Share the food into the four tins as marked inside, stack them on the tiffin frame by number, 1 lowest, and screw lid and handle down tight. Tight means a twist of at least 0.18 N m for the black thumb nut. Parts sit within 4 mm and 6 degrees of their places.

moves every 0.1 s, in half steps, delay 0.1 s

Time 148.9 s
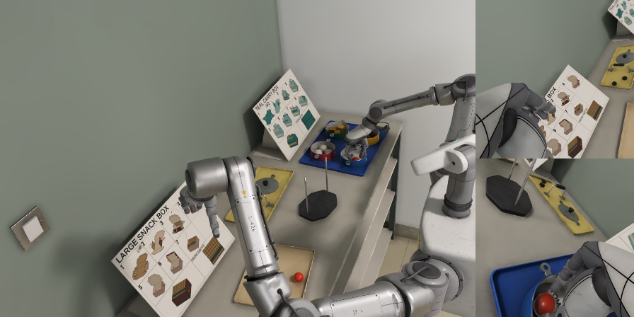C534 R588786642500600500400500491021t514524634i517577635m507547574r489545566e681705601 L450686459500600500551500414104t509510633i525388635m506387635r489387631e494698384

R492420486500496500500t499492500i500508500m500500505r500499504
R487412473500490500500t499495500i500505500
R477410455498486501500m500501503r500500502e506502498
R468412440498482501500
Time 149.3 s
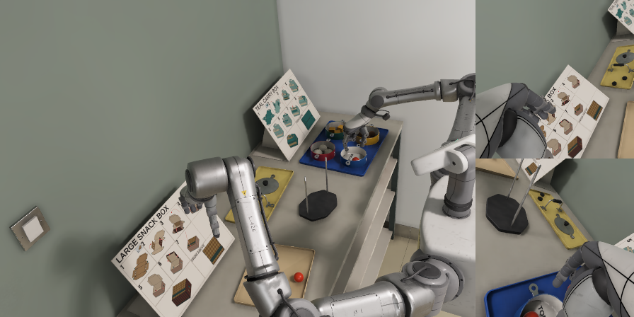C534 R585769637500600500401500486033t513517634i517585635m507547579r489544570e684704599 L450686459500600500551500414104t509510633i525388635m506387635r489387631e494698384

R461418427500480500500r500500501
R458424420499480498500
R454428417498478501500
R454432415498476501500
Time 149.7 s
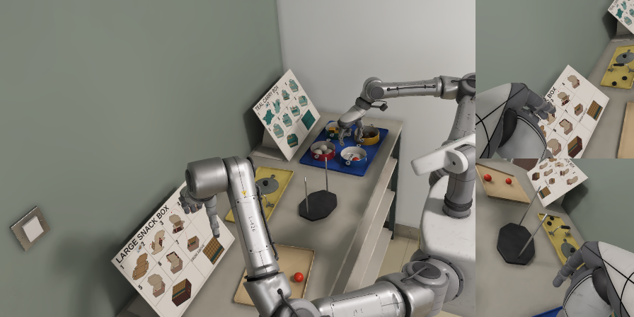C534 R577754623500600501404500473034t513516634i517585635m507547580r489544571e682704600 L450686459500600500551500414104t509510633i525388635m506387635r489387631e494698384

R453436414500476500500
R451442410497476499500
R450454406498476501500
R448472402498476501500
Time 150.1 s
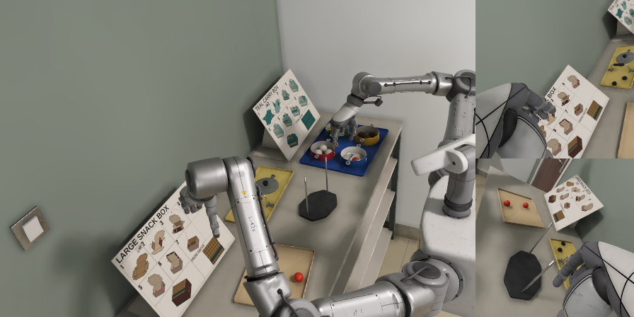C534 R567742605500600500410500457034t513516634i517585635m507547580r489544571e675701603 L450686459500600500551500414104t509510633i525388635m506387635r489387631e494698384

R446490401498476501500
R445504400498476501500
R447518399498474501500e427480518
R447526399498474501500
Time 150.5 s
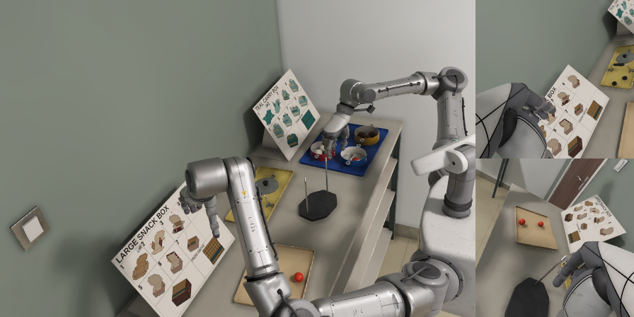C534 R554741582500600501420501440034t513516634i517585635m507547580r489544571e659697608 L450686459500600500551500414104t509510633i525388635m506387635r489387631e494698384

R447528401498474501500
R446532403498476501500
R446534403499476503500e400490510
R448536402499474503500e395490503
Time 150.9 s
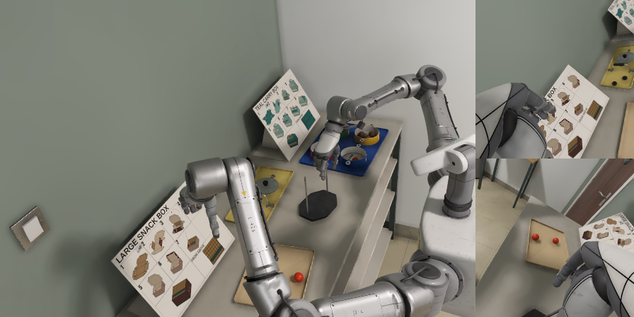C534 R543747561501600500433501426034t513516634i517585635m507547580r489544571e640694611 L450686459500600500551500414104t509510633i525388635m507387635r489387631e494698384

R448538402499474503500e389496499
R448540402498476501500e385502494
R447540405498476501500e382506489
R448542407499476503500e381510481
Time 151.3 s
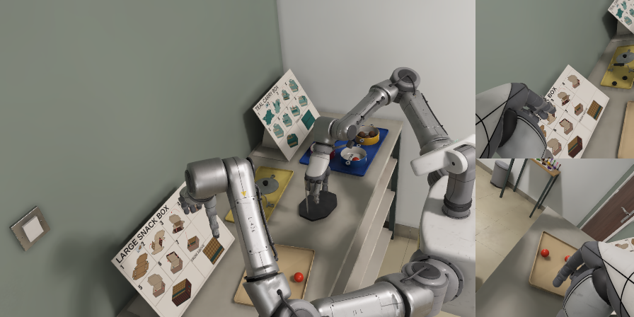C534 R532755541501600500447501415034t513516634i517585635m507547580r489544571e617693609 L450687458500600500551500414104t509510633i525388635m507387635r489387631e494698384

R448542407499476503500e381514474
R449542404499476503500e382518467
R447542405499478503500e383524460
R447542405499478503500e387528454
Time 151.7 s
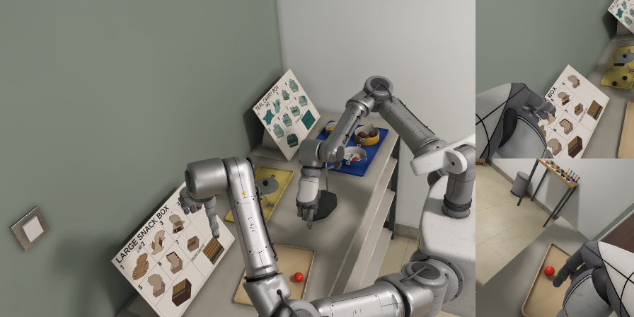C534 R521764521501600501463501407034t513516634i517585635m507547580r489544571e592696602 L450687458500600500551500414104t509510633i525388635m506387635r489387631e494698384

R448542407499480503500e391532448
R449544409499480503500e395536442
R452548412498482501500e403542439
R455552419498484501500e414548441
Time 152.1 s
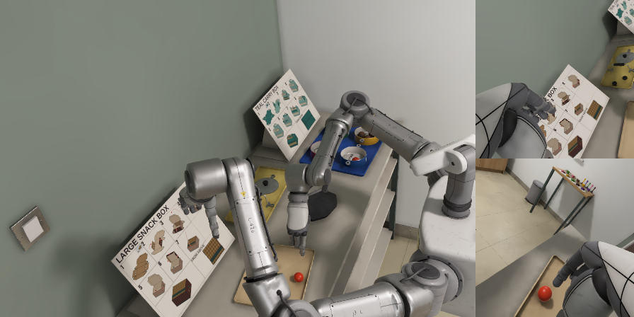C534 R511773502501600501477501403034t513516634i517585635m507547580r489544571e571702589 L450687458500600500551500414104t509510633i525388635m506387635r489387631e494698384

R467550442499488503500e438546455
R482540467499492503500e462534472
R493524488
R499508498499500503500
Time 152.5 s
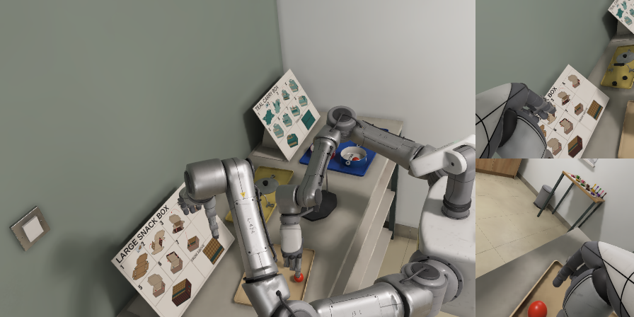C534 R506782493501600500483500401034t513516634i517585635m507547580r489544571e562708582 L450687458500600501551500414104t509510633i525388635m507387635r489387631e494698384

hold
hold
hold
hold
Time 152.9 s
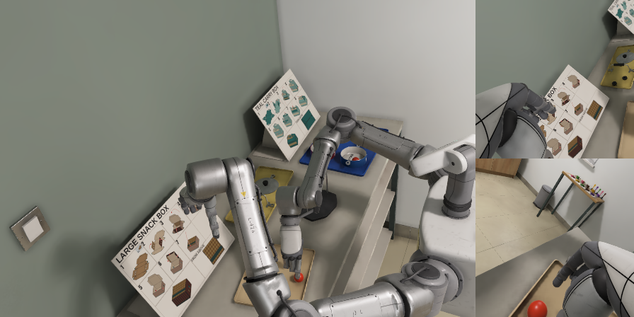C534 R505782493500600500483500401034t513516634i517585635m507547580r489544571e562708583 L450687458500600501551500414104t509510633i525388635m506387635r489387631e494698384

R503498503
hold
R503498503
hold
hold
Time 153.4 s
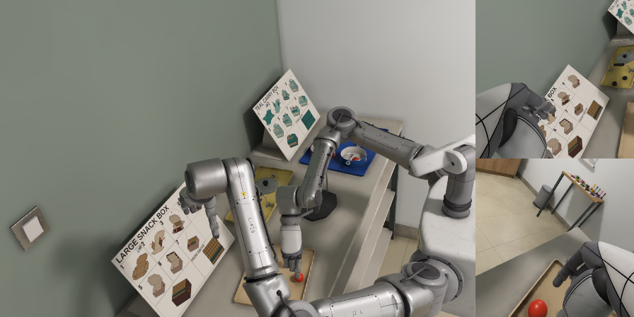C534 R506782493500600500483500401034t513516634i517585635m507547580r489544571e562708583 L450687458500600501551500414104t509510633i525388635m506387635r489387631e494698384

hold
R503520501t501503500i500497500
R503542501t501506500i500493500
R503550501t502509500i500490500
R503544501t502510500i500489500
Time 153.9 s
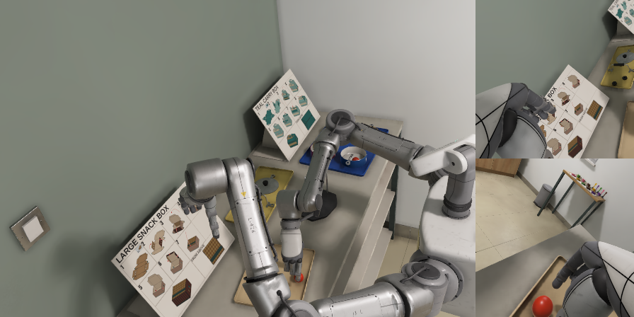C534 R506788493500600500483500401028t514520634i517581635m507547580r489544571e561711583 L450687458500600501551500414104t509510633i525388635m507387635r489387631e494698384

R503526501t502510500i500489500e494512496
Rt501508500i499495500e496502495
Rt500499500i500498500
Rt500502499i501495499m500500498r500500498
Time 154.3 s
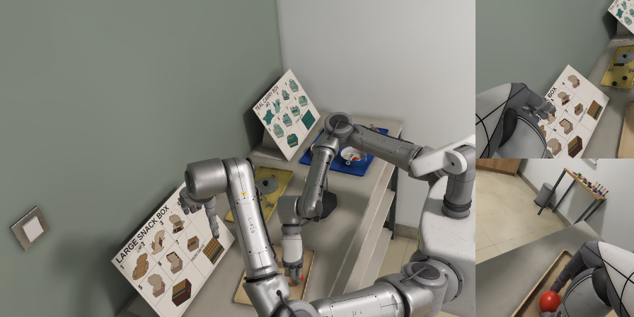C534 R506792493500600500483500401016t515528635i516573636m507547580r489544571e560713582 L450687458500600501551500414104t509510633i525388635m506387635r489387631e494698384

R503496501t500502499m500500497r500500497
R503476501t500506499i500493499m500500496r500500497
R503450503500502500500t500507499m500500497r500500497
R504424520500508500500t500507499m500500497r500501497
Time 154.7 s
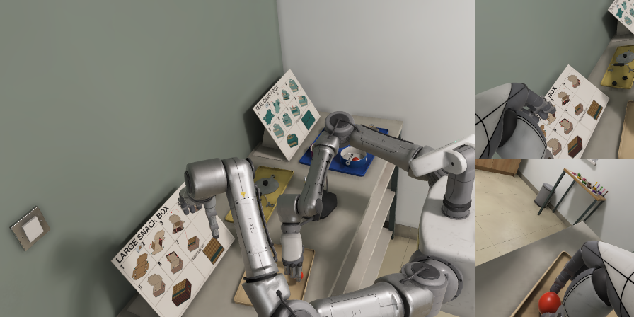C534 R505789493500600500483500401016t515527634i516571636m507547576r489544568e561713583 L450687458500600501551500414104t509510633i525388635m506387635r489387631e494698384

R505408539500514500500t500505499e541448526
R508408562500522500500e556444535
R510416576500526500500e567448541
R511428589500528500500
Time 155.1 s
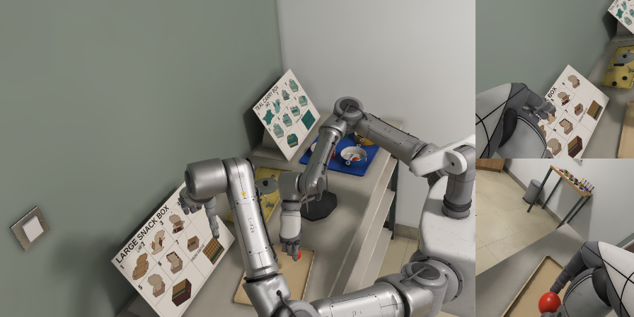C534 R506772503500600500471500404016t515527634i516571636m507548574r489545566e569702588 L450687458500600501551500414104t509510633i525388635m506387635r489387631e494698384

R511434593500528500500
R512436595500530500500
R516438595502530499500e577470533
R520438594502532499500e579468528
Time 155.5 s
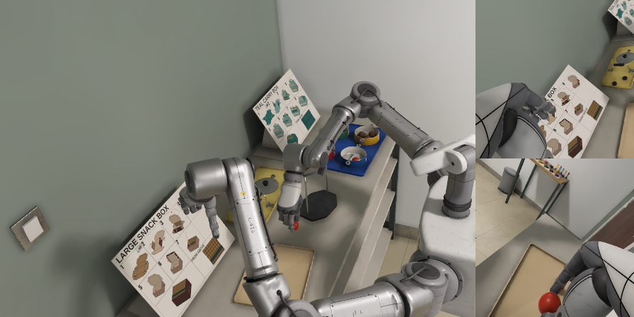C534 R508756525499600500449500414016t515527634i516570636m507547574r489545566e590693599 L450687458500600501551500414104t509510633i525388635m506387635r489387631e494698384

R522436593500532500500e579472523
R524438594499532498500e578476521
R527442595501534497500
R530448598502534499500t500505499i501495498
